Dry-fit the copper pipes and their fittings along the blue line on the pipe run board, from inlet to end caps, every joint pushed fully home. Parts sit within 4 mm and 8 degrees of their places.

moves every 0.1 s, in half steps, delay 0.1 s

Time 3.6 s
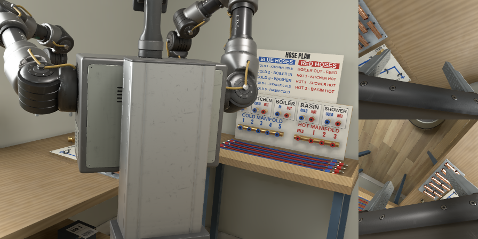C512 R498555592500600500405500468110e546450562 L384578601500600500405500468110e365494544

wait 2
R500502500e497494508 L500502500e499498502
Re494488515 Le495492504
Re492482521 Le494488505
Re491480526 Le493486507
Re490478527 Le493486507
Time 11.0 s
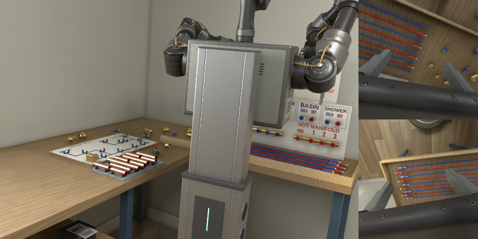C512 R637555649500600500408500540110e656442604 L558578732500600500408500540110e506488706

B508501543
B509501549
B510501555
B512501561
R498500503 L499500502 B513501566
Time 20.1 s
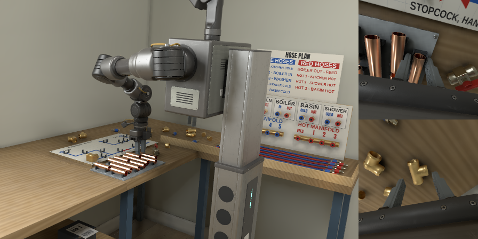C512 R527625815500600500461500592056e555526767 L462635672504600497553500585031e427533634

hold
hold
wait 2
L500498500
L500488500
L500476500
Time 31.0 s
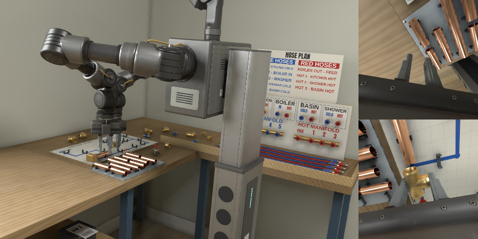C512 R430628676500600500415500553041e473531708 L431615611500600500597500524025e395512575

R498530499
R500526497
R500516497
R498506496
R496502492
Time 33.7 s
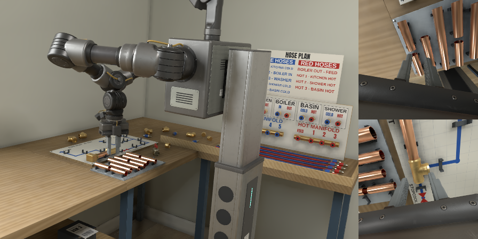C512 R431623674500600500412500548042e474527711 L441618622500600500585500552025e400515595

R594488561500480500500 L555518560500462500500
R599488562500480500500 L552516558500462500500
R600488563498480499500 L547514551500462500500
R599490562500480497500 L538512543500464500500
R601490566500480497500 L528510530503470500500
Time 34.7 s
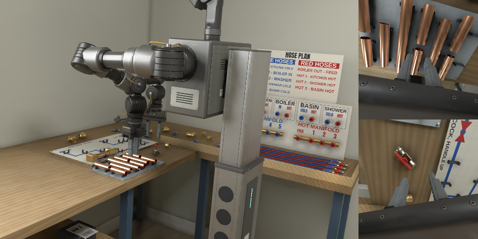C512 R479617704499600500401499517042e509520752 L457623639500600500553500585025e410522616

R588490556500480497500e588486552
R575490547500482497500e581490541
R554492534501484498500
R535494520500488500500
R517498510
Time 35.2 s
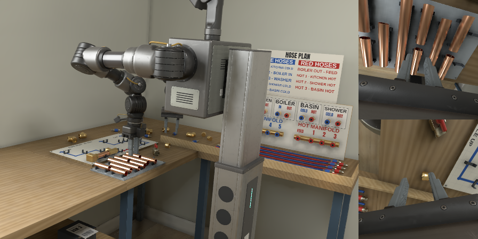C512 R498615715500600500400500501042e527518761 L457623639500600500553500584025e410522616

L498500499
hold
hold
L500516500
L500530500
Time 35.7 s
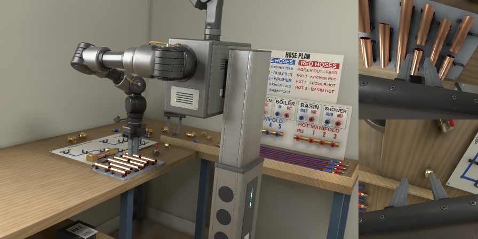C512 R499615716500600500400500500042e528518762 L457624639500600500554500584025e410523616

L500540500
L499536502
L500530500
L501524498
L500514500
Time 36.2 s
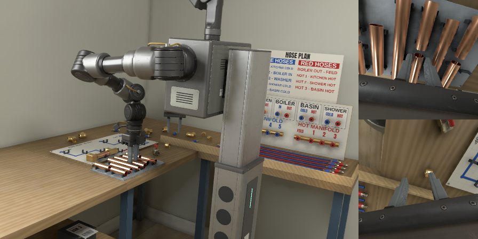C512 R499615716500600500400500500042e528518762 L457632639500600500554500584025e411531615

L500508500
hold
L500502500500498500475
Le502496504
hold
hold
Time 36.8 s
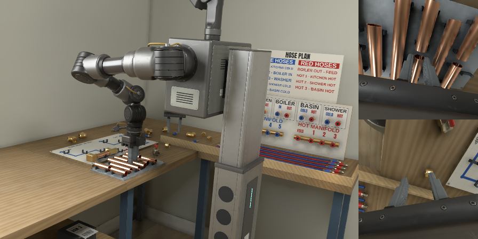C512 R499615716500600500400500500042e528518762 L457633639500600500553500585020e411531616

L500500500
L500490500500502500500
L499474502500506500500
L497452510500516500500
L493440520500526500500
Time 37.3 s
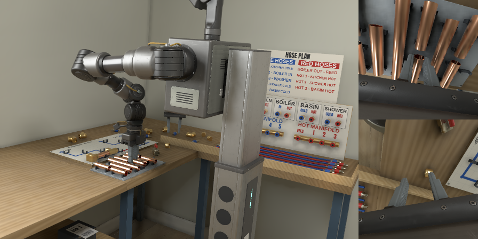C512 R499615716500600500400500500042e528518762 L456628640500600500557500582020e411527616

R500500500 L492450531500534500500
L488470541500538500500
L486490547498540499500
L484496550500540500500
L484498553500540500500
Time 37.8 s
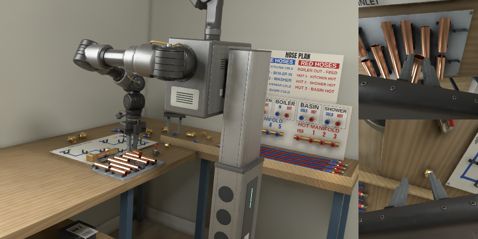C512 R499615716500600500400500500042e528518762 L454621650500600500580500560020e412519619

L485500551502540501500e515484523
L485500551500540500500
L485500551500540500500
L484500553500540500500
L484500553501540498500
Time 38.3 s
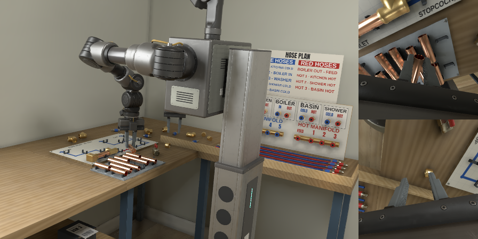C512 R499615716500600500400500500042e528518762 L450621662500600500595500530020e417516625

L485498551500540500500
L484498550502540501500
L485500551502540501500
L485500551500540500500
L485500551500540500500
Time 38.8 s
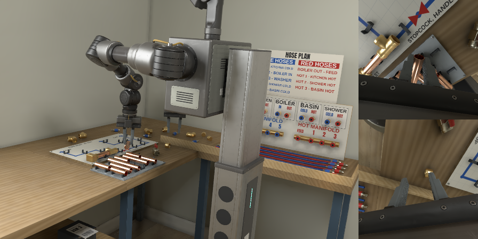C512 R499615716500600500400500500042e528518762 L446621675500600500600500496020e423515632

L485498551500540500500e524504525
L484500550502540501500e522514521
L485502551500540500500e524520525
L486506544500540500500e524524522
L489510539500540500500e523530519
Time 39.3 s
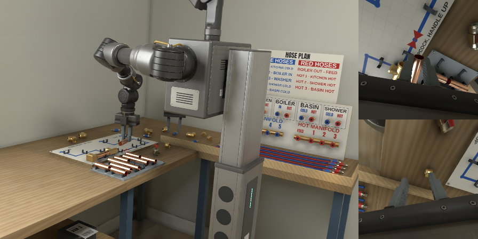C512 R499615716500600500400500500042e528518762 L443622688500600500593500463020e430518638

L491510526502532501500e513524512
L495512516502522501500e510520510
L497506508502512501500
hold
hold
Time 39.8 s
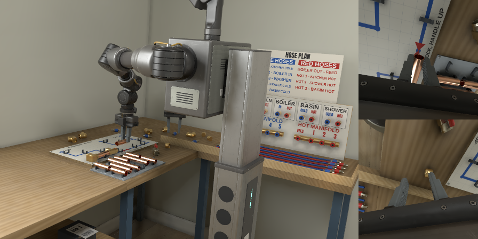C512 R499615716500600500400500500042e528518762 L442624692500600500585500447020e432522639

hold
L500514500498500499500e503520502
L500526500e504536501
L500536500
L500532500
L501526498
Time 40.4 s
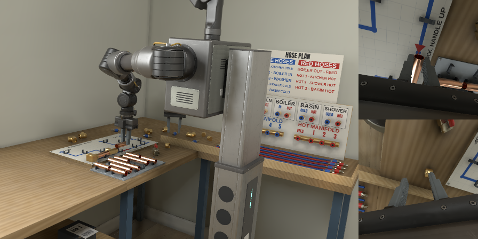C512 R499615716500600500400500500042e528518762 L442629692500600500585499447020e433529640

L500516497
L496508495
L493502490
L492498487
L492498484
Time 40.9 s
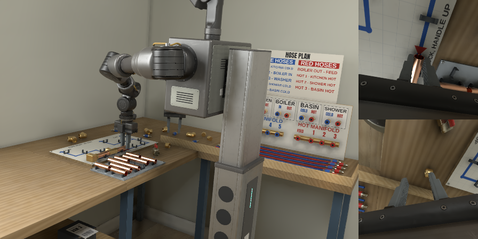C512 R499615716500600500400500500042e528518762 L441632691500600500585500447020e432530639

L492500484
L492500487
L494500491
L496498492
L496498495
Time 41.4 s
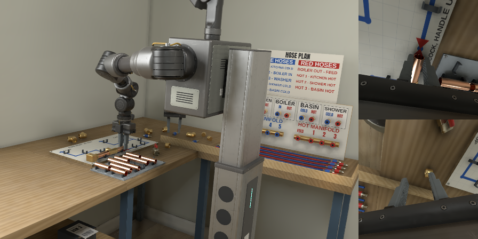C512 R499615716500600500400500500042e528518762 L439632688500600500585500447020e429529636

hold
hold
hold
L498500496499500502510
hold
hold
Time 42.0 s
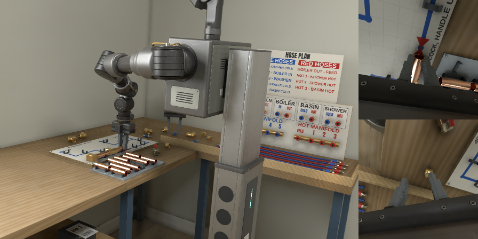C512 R499615716500600500400500500042e528518762 L439632687500600500585500447030e429529636

L500498500
L502488501
L501476498
R493502493501496498500 L501460491500494500500
R486504482501492498500 L501452478500486500496
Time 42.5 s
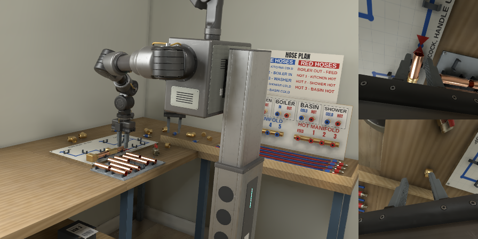C512 R499615716500600500400500499042e527518762 L439628687500600500586500448030e428526635

R471508462500486500500 L503458455501474498500
R457514444500484500500 L503472431500466500500
R441520428500482500500 L506482406500460500500
R434522417500480500500 L507484391498460499500
R437520420500480500500e407518435 L507484384498460499500
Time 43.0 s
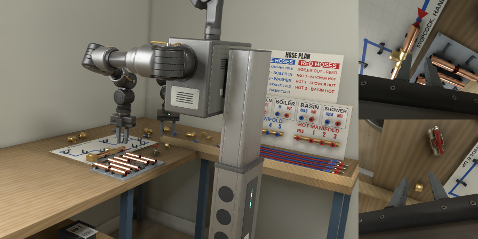C512 R488619702501600500401501485042e508522752 L440620669500600500597500474026e414522622

R447518430500480500500e421514438 L510484384498460499500
R462512453500484503500e450510456 L511484382500458500500
R478508469499490502500e471510472 L512484385500458500500
R491502486499494502500e488504486 L509482395498458499500
R498502496500498500500 L509486413498462499500
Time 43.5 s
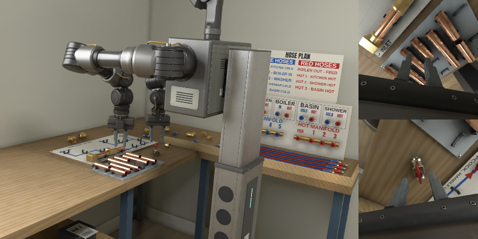C512 R479622691500600500403500474042e496525742 L442616641500600501600500508026e403521603

L506488437498468499500
L505494459498476499500
R500500500 L501498481498486499500
hold
L500500500
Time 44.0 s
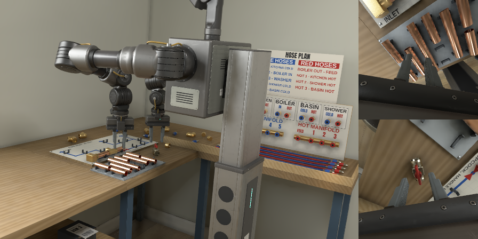C512 R479622691500600500404500474042e496525742 L442615632500600500596499526026e400521596

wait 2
R500512500
R500526500
R502534501
R502536501
R502544501
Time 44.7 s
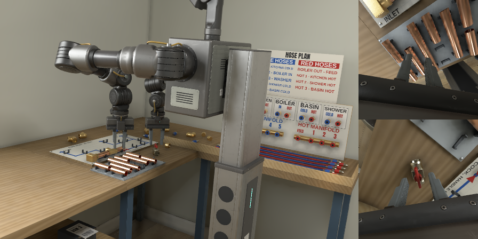C512 R479627691500600500404500474042e496529742 L442615632501600500597499526026e400521596

R500552500
R500546500
R500532500
R500514500
R500506500
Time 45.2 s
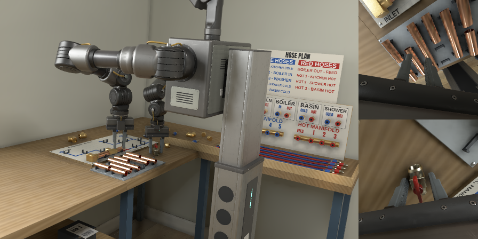C512 R479637691500600500404500474042e497537741 L442615632501600500597499526026e400521596

R500502500
hold
hold
R500498500500500500460
R500498500500502500460
R500500500500500500460
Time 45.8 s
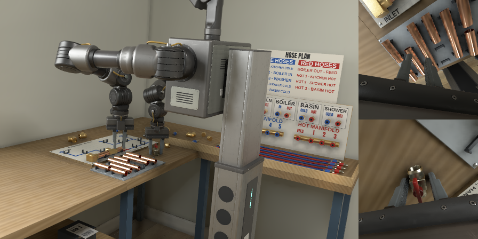C512 R479637691500600500404500474042e497537741 L442615632501600500597499526026e400521596

R500500500500500500462
hold
hold
R500498500500502500500
R494488501500508500500
R486470502500516500500
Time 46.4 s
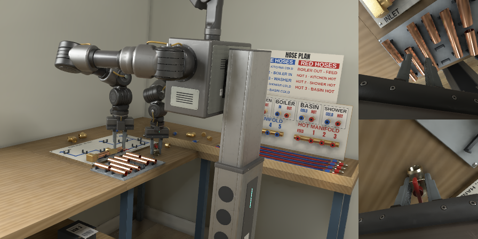C512 R479637691500600500403500475027e497537741 L442615632501600500597499526026e400521596

R470442503500526500500
R456424503500534500500
R441426507500538500500
R433442508500540500500
R429466510500540500500
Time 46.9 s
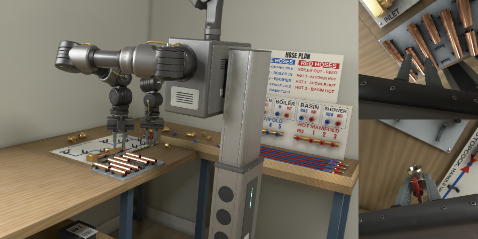C512 R469622693500600500400500500027e494525740 L442615632501600500597499526026e400521596

R429486510500540500500e476486475
R429498510500540500500
R430504508502542501500
R438518507502540501500
R446526506500538503500
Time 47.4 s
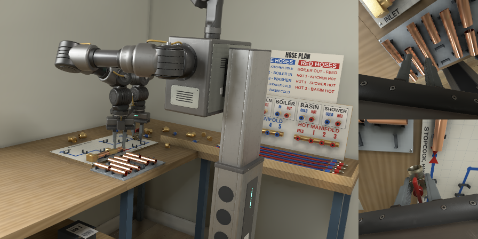C512 R452620695501600500406501534027e488525734 L442615632501600500597499526026e400521596

R464530506499532502500
R476524502499524502500
R489512502500512500500
R497504500502504501500
hold
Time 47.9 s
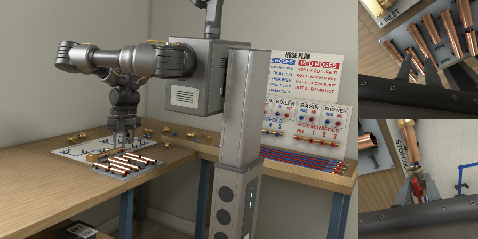C512 R445626696500600500415500553027e486530731 L442615632501600500597499526026e400521596

hold
R500498500
R500504500
R498518499
R500530500
R500532500
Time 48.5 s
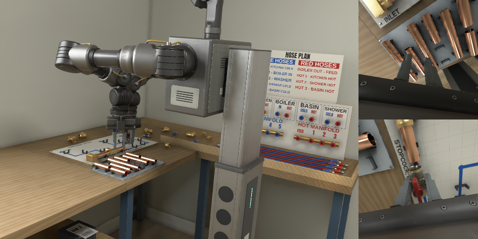C512 R444628696500600500415500553027e486532730 L442615632501600500597499526026e400521596

R500528500
R500520497
R498510496
R497504493
R495500489
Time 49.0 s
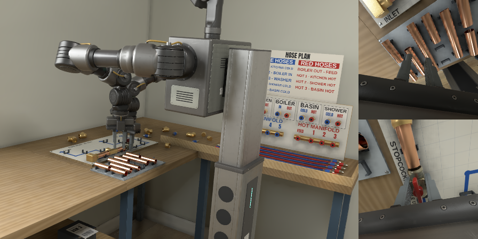C512 R444634696500600500415500553027e486535728 L442615632501600500597499526026e400521596

R493500485
R492500484
R492500487
R494500488
R494500491
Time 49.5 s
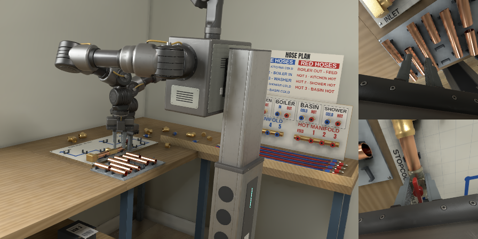C512 R442634693500600500415500553027e484535726 L442615632501600500597499526026e400521596

R496500492
hold
hold
R500500497500500500510
hold
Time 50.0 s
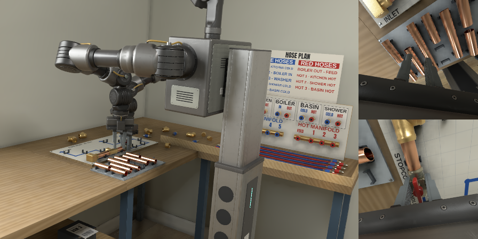C512 R442634692500600500415500553030e483535725 L442615632501600500597499526026e400521596

hold
R499498502
R499484502 L500502503499494502500
R499466502 L499504509499486502500
R500438500 L497506515500476500500
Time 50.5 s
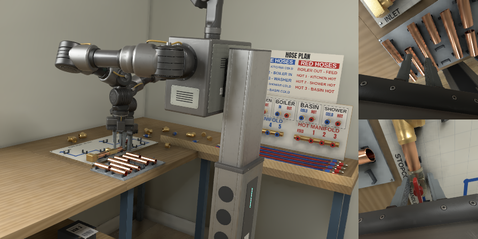C512 R441631692500600500415500553037e483533725 L442615632500600500595500530026e401521597

R503422500500498500493 L494508523500468500500
R510428503500492500500 L493514530500464500500
R524450508498484499500 L493516537500462500500
R549474518498474499500 L492518541502462501500
R573486526500464500500 L489518542502462501500
